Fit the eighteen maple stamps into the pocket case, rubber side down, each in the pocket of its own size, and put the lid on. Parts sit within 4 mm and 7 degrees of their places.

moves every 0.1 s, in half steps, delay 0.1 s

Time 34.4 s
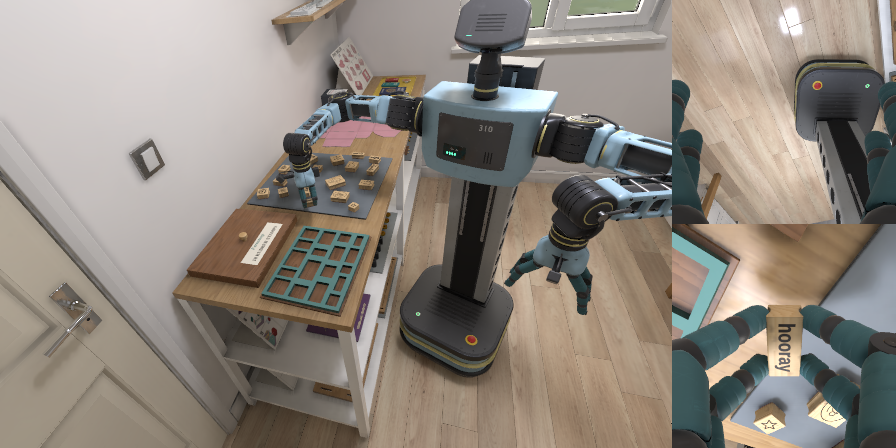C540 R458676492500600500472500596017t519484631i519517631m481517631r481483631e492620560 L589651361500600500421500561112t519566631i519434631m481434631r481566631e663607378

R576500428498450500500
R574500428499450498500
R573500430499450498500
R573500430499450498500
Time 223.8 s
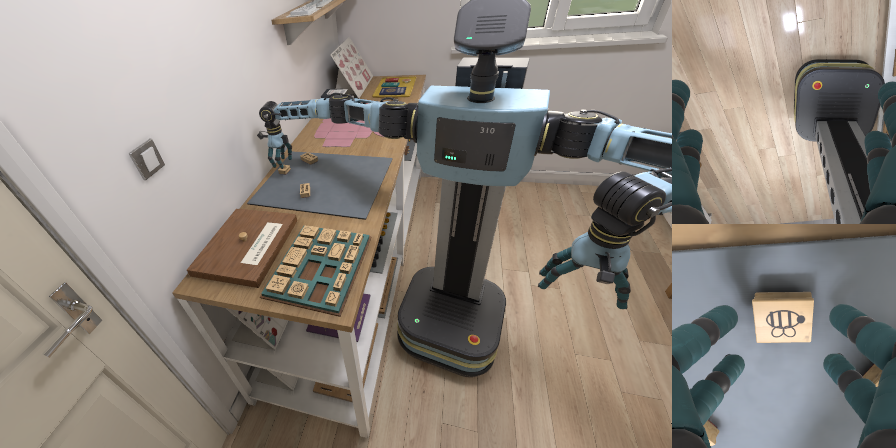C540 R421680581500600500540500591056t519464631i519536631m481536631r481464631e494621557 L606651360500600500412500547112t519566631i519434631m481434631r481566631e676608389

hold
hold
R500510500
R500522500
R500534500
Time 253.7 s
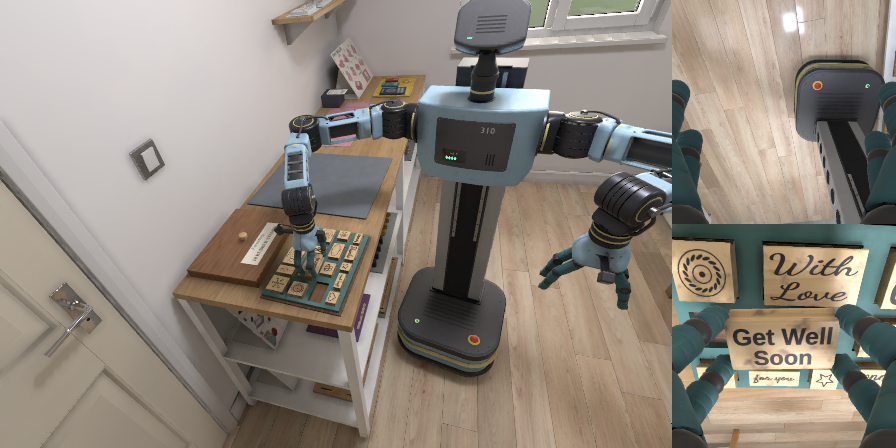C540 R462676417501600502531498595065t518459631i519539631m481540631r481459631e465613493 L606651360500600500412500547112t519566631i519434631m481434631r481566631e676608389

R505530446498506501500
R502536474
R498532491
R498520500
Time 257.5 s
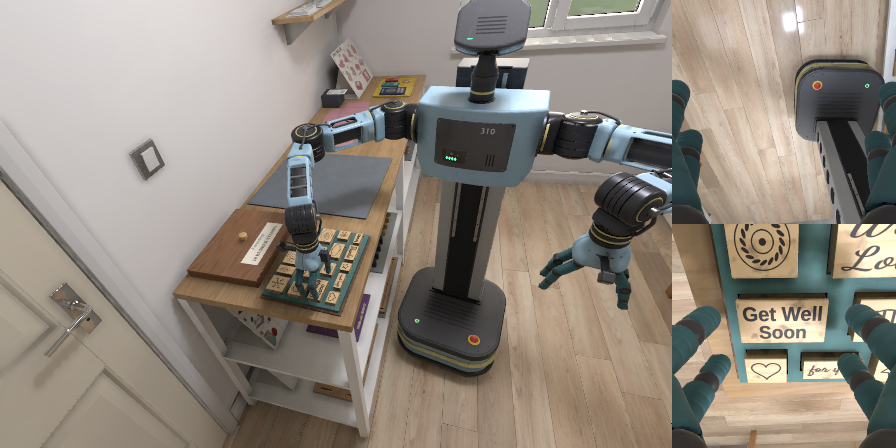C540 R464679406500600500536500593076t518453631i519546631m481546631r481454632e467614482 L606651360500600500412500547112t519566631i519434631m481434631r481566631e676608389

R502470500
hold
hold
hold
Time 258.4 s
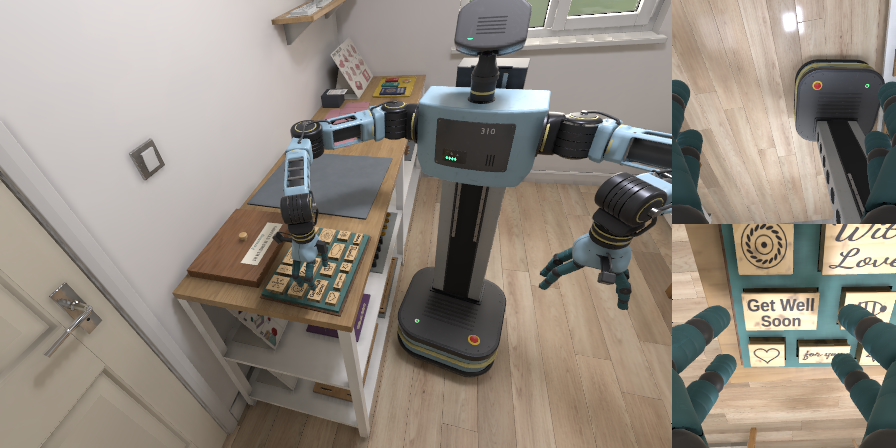C540 R462673407500600500536500593061t518462631i519539632m481539632r481460632e466612484 L606651360500600500412500547112t519566631i519434631m481434631r481566631e676608389

R412496581t500512500i500488500m500488500r500512500
R401496591500498500500t500511500i500488500m500488500r500512500e494494566
R393496597t500505500i500494499m500494499r500506499
R391496598500496500500t500503500i500495499m500495499r500507499
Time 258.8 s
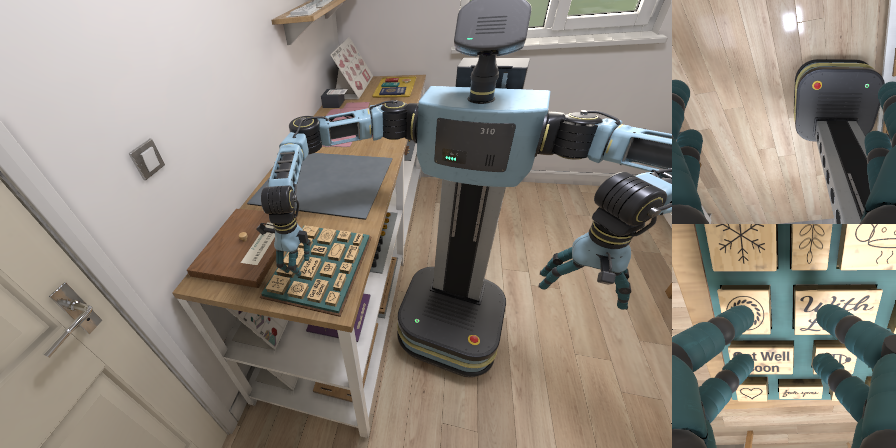C540 R449672419500600500535500594034t518476631i519526632m481526632r481472632e465612494 L606651360500600500412500547112t519566631i519434631m481434631r481566631e676608389

R390498600t500503499i500494498m500494498r500506498
R390498600t500501500i500498500m500498500r500503500
R390496600502498500500t500504499i500495499m500495499r500504499
R390496600501498502500t500499501i500501501m500501501r500499501
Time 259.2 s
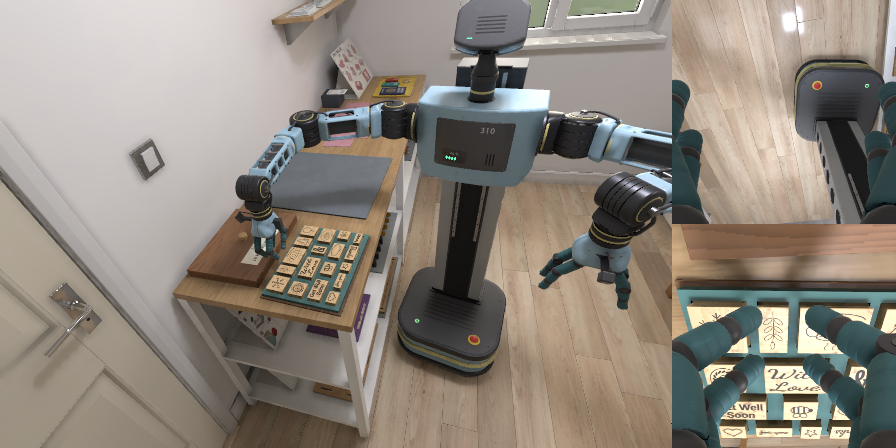C540 R429672436501600500533500594025t518479631i519520630m481521630r481479631e464612505 L606651360500600500412500547112t519566631i519434631m481434631r481566631e676608389

R390496600501496502500r500500501
R393496599
R398496594m500501500
R406496586500498502500
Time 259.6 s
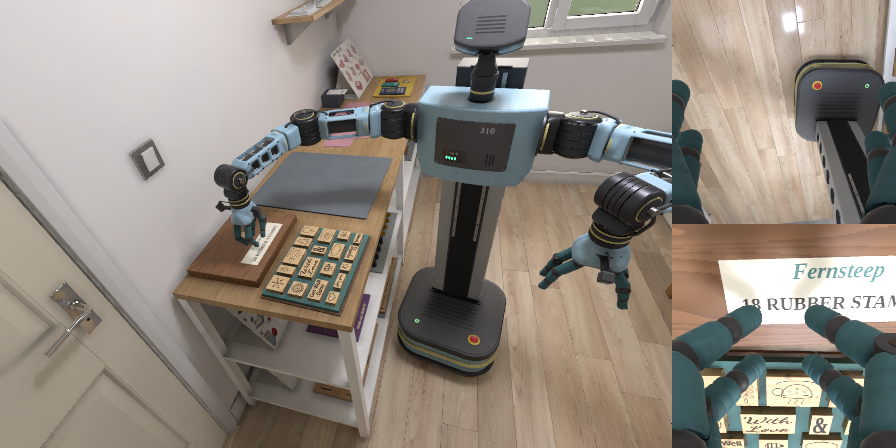C540 R411672452501600500531500595026t518479632i519521631m481521631r481479631e464613506 L606651360500600500412500547112t519566631i519434631m481434631r481566631e676608389

R419496575
R431496563
R447496548501498502500
R463496534
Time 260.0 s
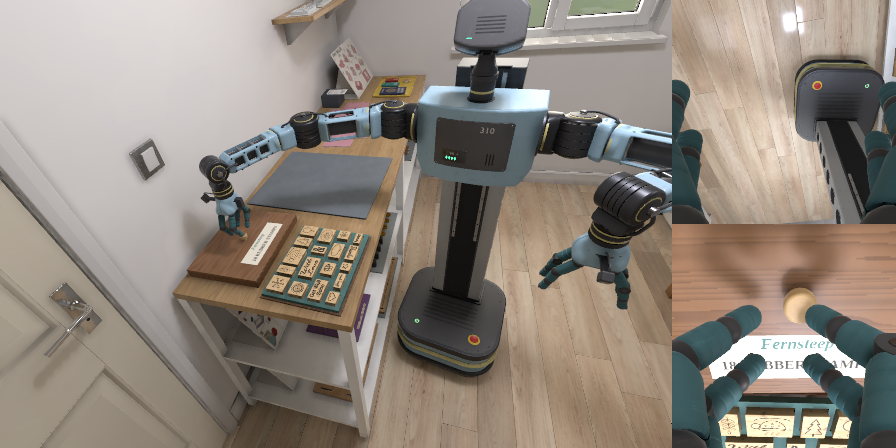C540 R397671464501600499531500595026t518479632i519521631m481521631r481479632e464613500 L606651360500600500412500547112t519566631i519434631m481434631r481566631e676608389

R479498519
hold
hold
hold
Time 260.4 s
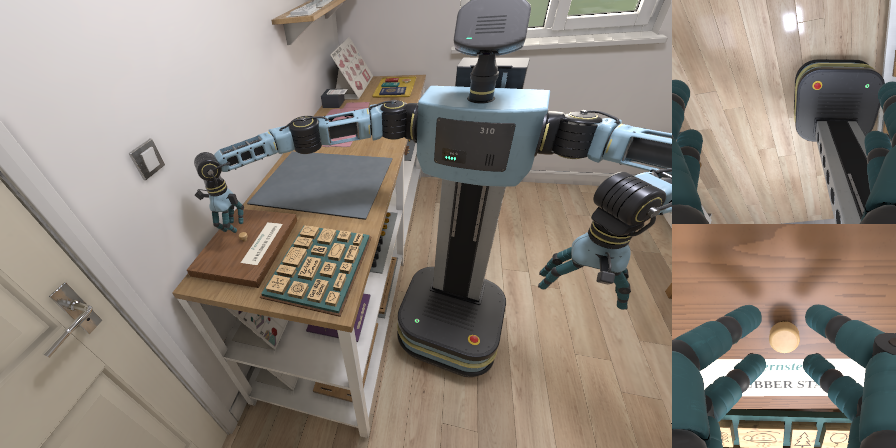C540 R393671467501600500530500595026t518479632i519521631m481521631r481479632e465614495 L606651360500600500412500547112t519566631i519434631m481434631r481566631e676608389

hold
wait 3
R506496500
hold
hold
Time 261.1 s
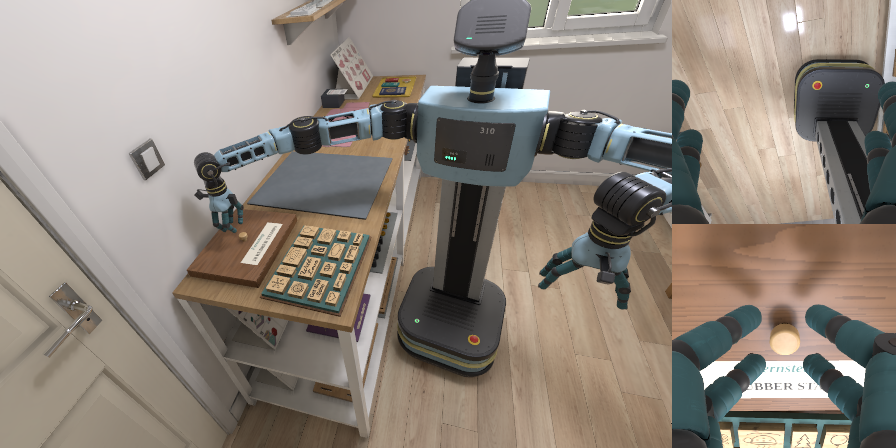C540 R393671467500600500530500595026t518479632i519521631m481521631r481479632e464614496 L606651360500600500412500547112t519566631i519434631m481434631r481566631e676608389

hold
hold
R510510500t500504499i500497500m500496500r500503499
R517522498t500505498i500495498m500495499r500506498
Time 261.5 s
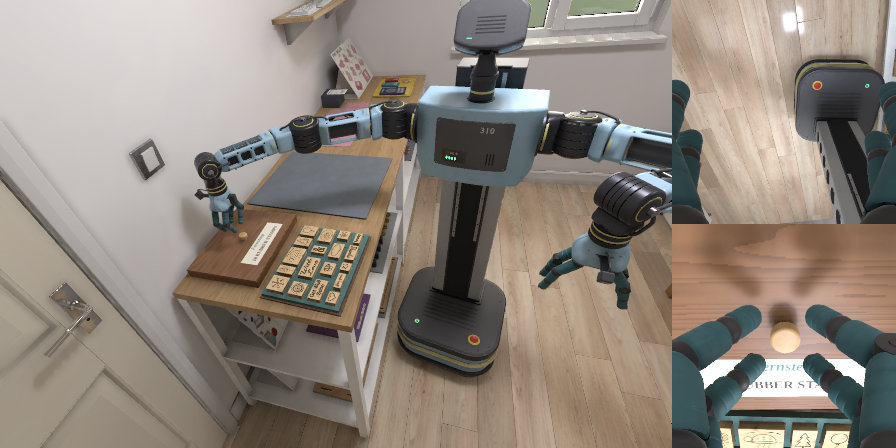C540 R393671467500600500530500595026t518479632i519521631m481521631r481479632e464614496 L606651360500600500412500547112t519566631i519434631m481434631r481566631e676608389

R526536494t500503500i500497500m500497500r500503500
R531544493t500503499i500495499m500497499r500505499
R529548493t500499501i500501501m500501501r500499501
R524546496t500499500i500501500m500500501
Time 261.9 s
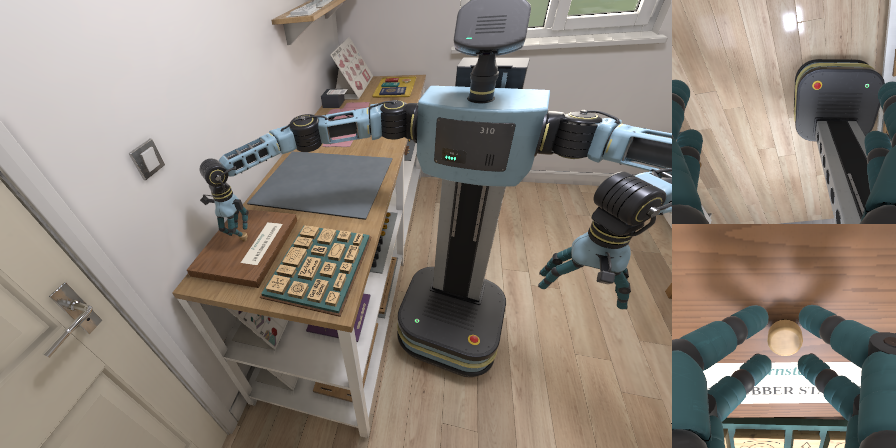C540 R397677466500600501530499595017t518483630i519516630m481517630r481484631e464615501 L606651360500600500412500547112t519566631i519434631m481434631r481566631e676608389

R515540498t500499501
R508530500r500499500
R506518501
R504508501
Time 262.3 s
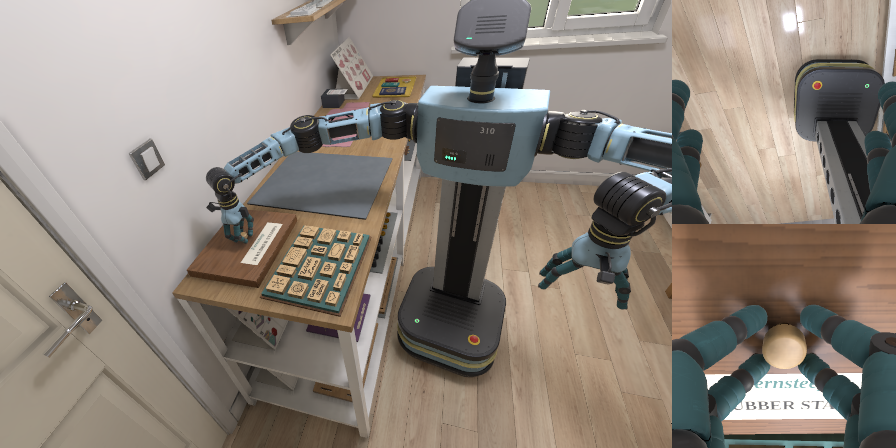C540 R399684466500600500530500595020t518482631i519518631m481517631r481482631e464617504 L606651360500600500412500547112t519566631i519434631m481434631r481566631e676608389

hold
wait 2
Rt500506500i500496501m500494500r500505500
hold
Rt500506499i500496500m500494499r500505500
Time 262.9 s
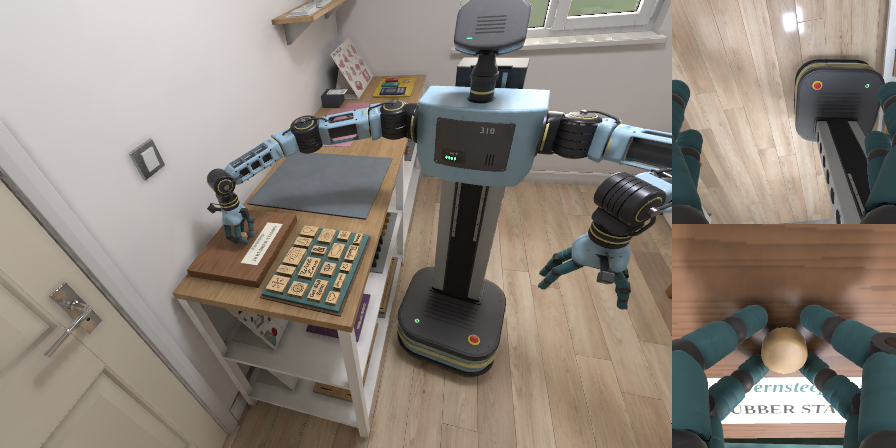C540 R399684466500600500530500595018t518483632i519517631m481516631r481483631e464617504 L606651360500600500412500547112t519566631i519434631m481434631r481566631e676608389

Rt500506500i500494500m500494500r500505500
Rt500506500i500494500m500494500r500505500
Rt500505500i500495500m500495500r500505500
Rt500505500i500495500m500495500r500505500
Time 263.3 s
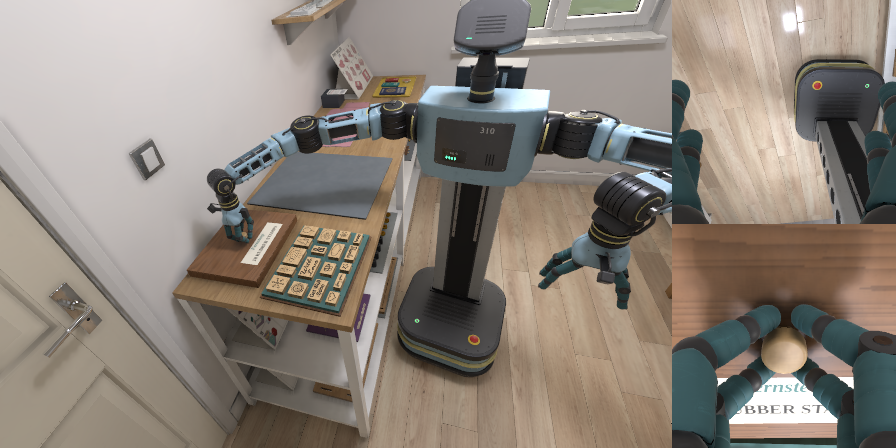C540 R399684466500600500530500595002t518492631i519510631m481508631r481490631e464617504 L606651360500600500412500547112t519566631i519434631m481434631r481566631e676608389

Ri500494500r500505500
Rt500505498i500493497m500492497r500506497
Rt500514493i500480490m500480489r500519490
Rt500518490i500475485m500474484r500524485
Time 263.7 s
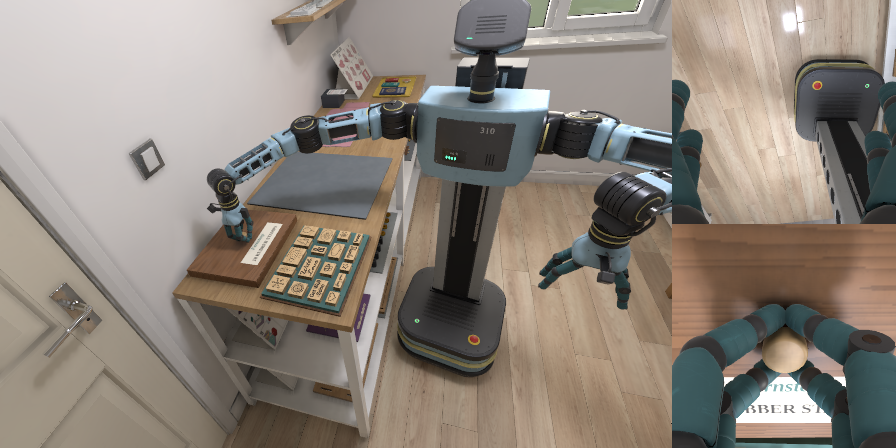C540 R399684466500600500530500595000t519494632i519507632m481506632r481493631e464617504 L606651360500600500412500547112t519566631i519434631m481434631r481566631e676608389

R502492500t500522487i500469479m500468478r500530480
R502484500t500519489i500473483m500472482r500526484
R502472500t500515492i500478487m500477487r500521488
R504460501t499516491i500475485m500475484r500524486
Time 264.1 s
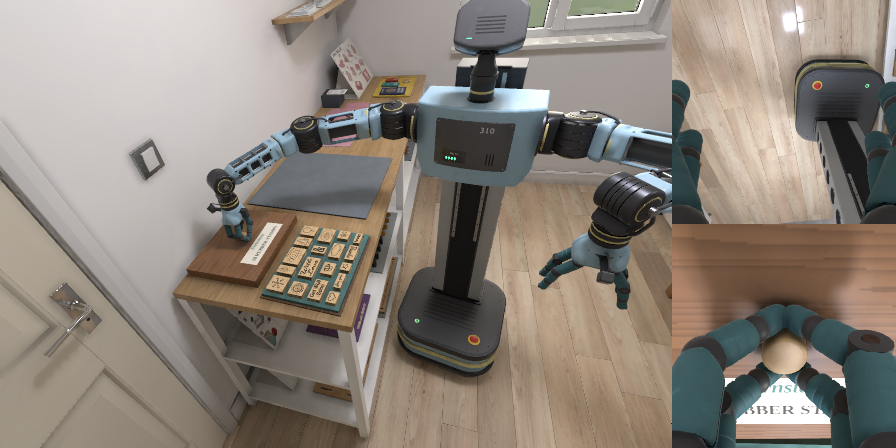C540 R399684466500600500530500595000t519496631i519506631m481505631r481495630e464617504 L605651360500600500412500547112t519566631i519434631m481434631r481566631e676608389

R506446501t499518489i500472482m500472481r500527483
R511436499t499520488i500470480m500469479r500529481
R530440489t500518489i500473482m500472481r500527483
R554452474500502500500t500520488i500470480m500469479r500529481
